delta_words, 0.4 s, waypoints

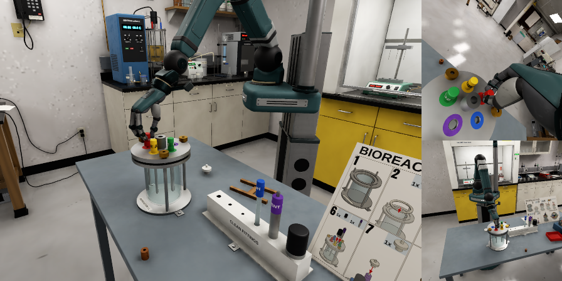R -189 249 715, -1 100 -3, -79 -3 -62, 10, tips 15 35 124, 23 59 125, 6 60 125. Base. Camera 478, 0 35 94, 100 -1 0

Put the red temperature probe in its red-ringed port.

R down 14 away 1 tipaway 0 close 10t501517494i499492497m500491496 B500500500
